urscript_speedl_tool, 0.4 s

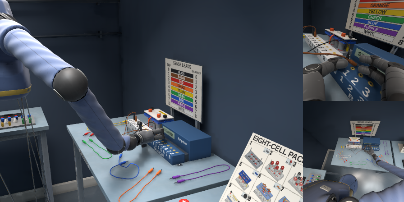R 8 607 1639, 48 15 86, 87 -22 -45, 26, tips 0 -25 159, 15 24 160, -15 24 161. Base. Camera 690, -1 25 97, 100 2 0

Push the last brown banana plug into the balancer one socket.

speedl(in_tool([0.003, 0.003, 0.000, 0.32, -0.15, -0.44]), a=5)
rq_move(211)
set_thumb([0.000, 0.000, 0.000])
set_index([0.000, 0.000, 0.000])
set_middle([0.000, 0.000, 0.000])
set_base([0.000, 0.000, 0.000])
